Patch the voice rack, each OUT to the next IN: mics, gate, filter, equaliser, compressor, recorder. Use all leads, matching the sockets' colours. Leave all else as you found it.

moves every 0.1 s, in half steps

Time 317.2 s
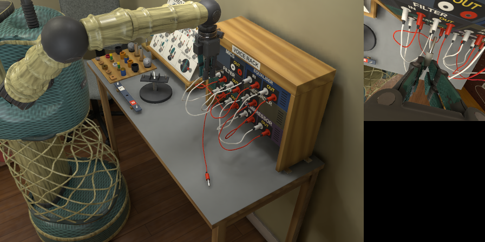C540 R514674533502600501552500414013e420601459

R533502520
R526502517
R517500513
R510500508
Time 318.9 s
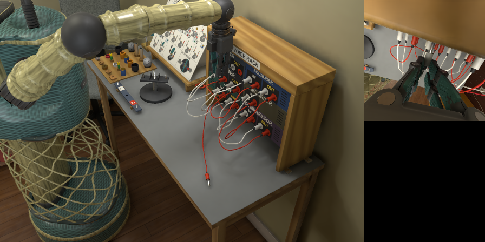C540 R525676539502600501552499415013e429603468

R500500500
hold
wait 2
R505500503506500491500
R509502506512500481500e482508463
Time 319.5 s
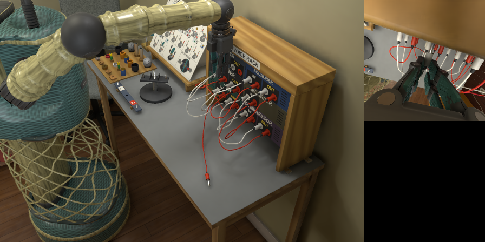C540 R526676539505600502552499415013e428603466

R509504506517500474500e473510450
R512502508518500470500e469510449
R519502512515500476500e481508467
R526500517509500486500e498504490
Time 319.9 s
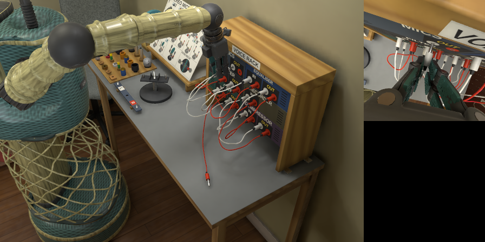C540 R526677540521597513552500415014e423605458

R531498522504500491500e509504504
R524500517e512504510
R524500515
R521500512
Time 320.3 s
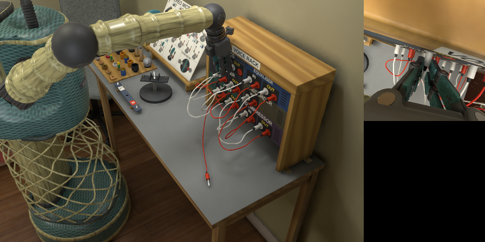C540 R530677542523596514552499415013e425605459

R517500511
R514500509
R510500508
R503500503
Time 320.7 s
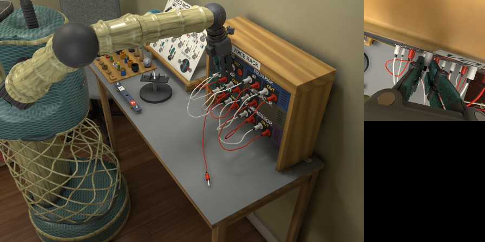C540 R530677542523596514552499415013e425605459

hold
R503500503
R503500503
hold
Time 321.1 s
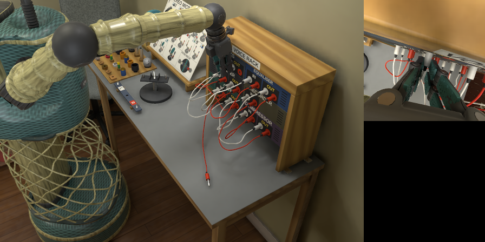C540 R530677542524596514552499415013e425605459

R503500503502500498510
R500500502500500498508
R498498500500498500500
R493492497
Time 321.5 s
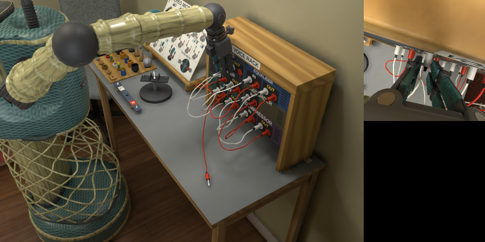C540 R530677542524596514553499415021e425605459

R488482492500500500500
R472466485
R454452475500502500506e455484471
R429446462500510502500e434478459
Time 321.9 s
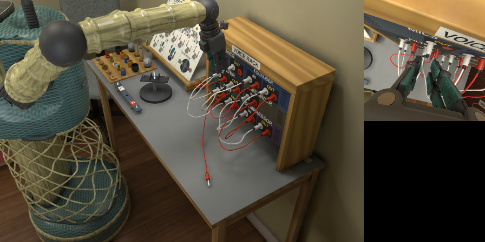C540 R522669538524596513551499414026e418602455

R410450450499522504500e417468456
R399456448497540507500e407458466
R399470446498556509500e408456479
R416500440498566511500e421464484
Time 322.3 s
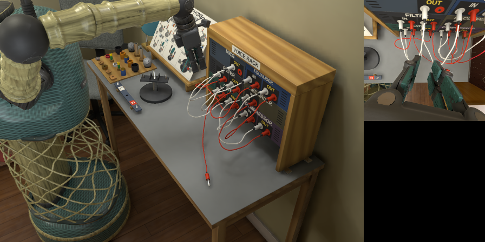C540 R504661527523597507527500404027e399594447

R438532431501572512500e441474490
R471566430502574512500e471484500
R497584435502574512500e502492510
R514592442502574512500e522498516
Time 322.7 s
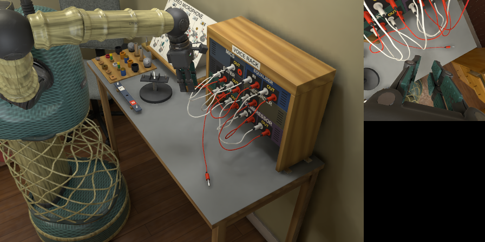C540 R496676511515599497467503406027e391591446

R521596444504574509500e532504518
R525596444506574507500e536508515
R527594443508572507500e539512512
R528594441509572504500e540518508
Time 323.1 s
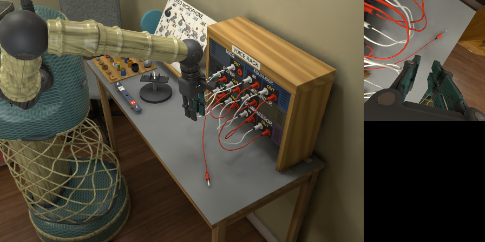C540 R502697499507600497422503438027e399593449

R530596438509572502500e540522504
R530596437508566500500e539528500
R528598437506558501500e540534494
R524598442504542499500e539540490
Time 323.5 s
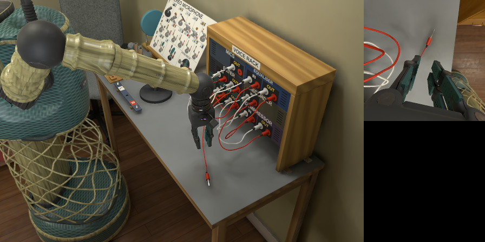C540 R509718485504600500402504481027e408599449

R518596449504526499500e536542488
R511576467502512498500e529534490
R505552487e522522495
R502524498
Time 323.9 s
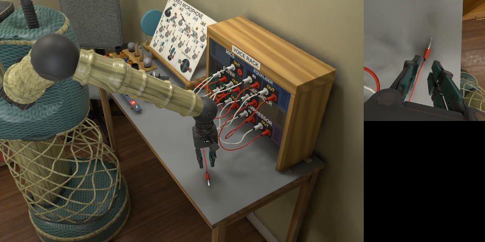C540 R511733479505600501401505489027e415607447

hold
R498498502
hold
R500502502
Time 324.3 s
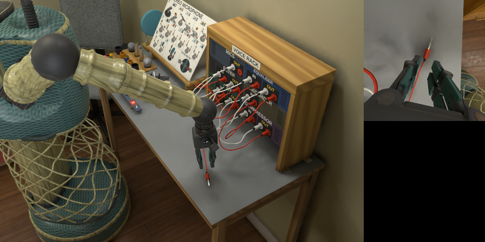C540 R511733479505600500401505489027e415607447

R500512502
R500526502
R500538502
R503544503e520522500
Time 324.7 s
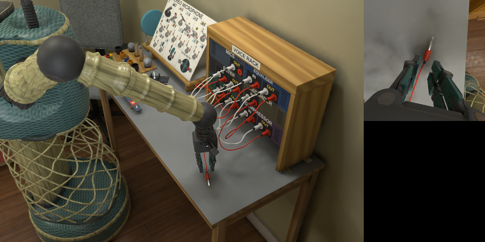C540 R511739479505600500401505488027e418608448

R503542503
R500536502
R500524500
R500514502
